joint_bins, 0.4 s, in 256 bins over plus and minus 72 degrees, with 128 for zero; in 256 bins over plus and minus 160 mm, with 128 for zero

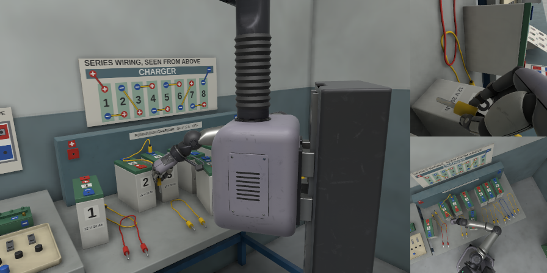R joints 103 103 65 123 -107 -32 -41, 446 -338 121, 48 -35 -80, 58 81 -1, 4, tips 12 27 104, 13 50 105, 6 37 54, -8 35 48. Torso joints 706. Base. Camera -38 544 503, 31 -92 -22, -95 -31 -4

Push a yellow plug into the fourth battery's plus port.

129 131 131 129 130 124 126 0 128 128 128 128 128 128 128 129 127 128 129 127 128 128 128 128
